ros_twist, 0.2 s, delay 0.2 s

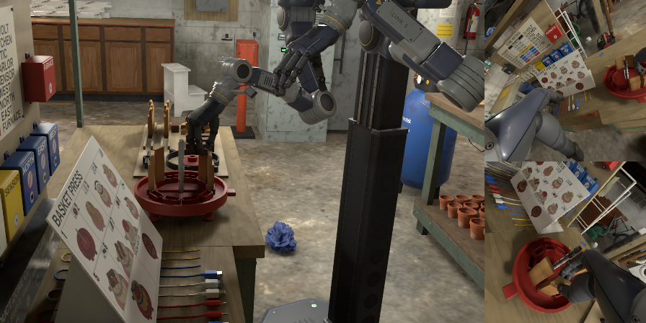R 471 -5 155, 2 1 -100, 98 21 2, 5, tips 15 36 124, 24 55 126, 7 57 125, -10 43 55, -22 42 51. L 371 300 384, 0 0 -100, -100 0 0, 96, tips 15 12 123, 21 -106 124, 4 -106 125, -13 -107 122, -28 -104 102. Base. Camera 991 1280 621, -42 -84 -34, -90 43 4

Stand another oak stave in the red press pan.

right_twist: {linear: {x: 0.000, y: 0.000, z: 0.000}, angular: {x: 0.00, y: 0.00, z: 0.00}}
right_gripper: {position: 0.009}
right_thumb: {thumb_x: -0.001, thumb_y: -0.019, thumb_z: 0.001}
right_index: {index_x: 0.001, index_y: 0.021, index_z: 0.000}
right_middle: {middle_x: 0.001, middle_y: 0.021, middle_z: 0.000}
right_ring: {ring_x: 0.000, ring_y: 0.000, ring_z: 0.000}
right_little: {little_x: 0.000, little_y: 0.000, little_z: 0.000}
left_twist: {linear: {x: 0.000, y: 0.000, z: 0.000}, angular: {x: 0.00, y: 0.00, z: 0.00}}
left_gripper: {position: 0.096}
left_thumb: {thumb_x: 0.000, thumb_y: 0.000, thumb_z: 0.000}
left_index: {index_x: 0.000, index_y: 0.000, index_z: 0.000}
left_middle: {middle_x: 0.000, middle_y: 0.000, middle_z: 0.000}
left_ring: {ring_x: 0.000, ring_y: 0.000, ring_z: 0.000}
left_little: {little_x: 0.000, little_y: 0.000, little_z: 0.000}
cmd_vel: {linear: {x: 0.000, y: 0.000}, angular: {z: 0.00}}
